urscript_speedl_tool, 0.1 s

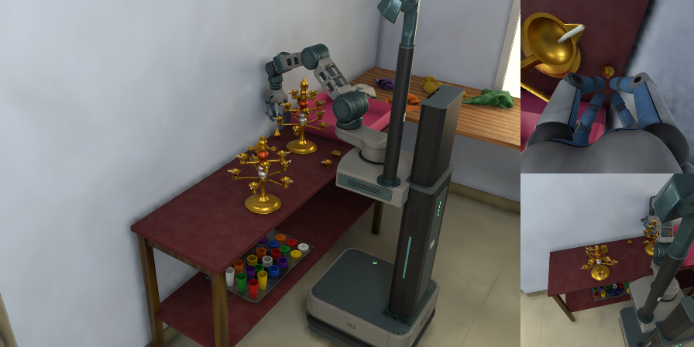R 79 1150 2485, 5 100 5, -38 -3 92, 20, tips 0 -20 158, 19 0 157, 0 20 158, -19 0 157. Base. Camera 1273, 0 51 86, 100 0 0

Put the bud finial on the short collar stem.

speedl(in_tool([0.014, 0.002, 0.077, 0.00, 0.00, 0.00]), a=5)
rq_move(223)
set_thumb([0.000, 0.000, 0.000])
set_index([0.000, 0.000, 0.000])
set_middle([0.000, 0.000, 0.000])
set_ring([0.000, 0.000, 0.000])
set_base([0.000, 0.000, 0.00])
